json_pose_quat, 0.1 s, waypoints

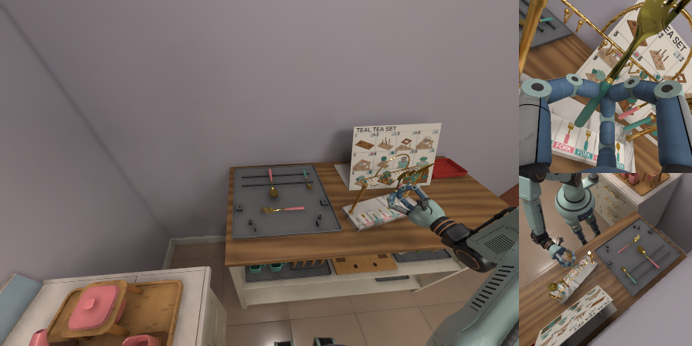R 457 -320 160, 96 22 -17, 24 -96 16, 6, tips 0 -16 132, 9 6 130, -4 5 131. Base. Head -3 44. Camera 55 205 673, 72 -4 -69, -6 -100 0
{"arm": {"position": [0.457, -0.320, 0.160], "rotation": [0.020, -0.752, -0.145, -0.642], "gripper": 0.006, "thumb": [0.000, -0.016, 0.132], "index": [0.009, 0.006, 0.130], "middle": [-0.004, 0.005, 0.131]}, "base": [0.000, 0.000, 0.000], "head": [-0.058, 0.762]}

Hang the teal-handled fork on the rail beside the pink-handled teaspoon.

{"arm": {"position": [0.480, -0.371, 0.133], "rotation": [0.077, -0.707, -0.096, -0.696], "gripper": 0.000, "thumb": [0.000, -0.011, 0.129], "index": [0.005, 0.003, 0.128], "middle": [0.000, 0.000, 0.127]}, "head": [-0.054, 0.762]}
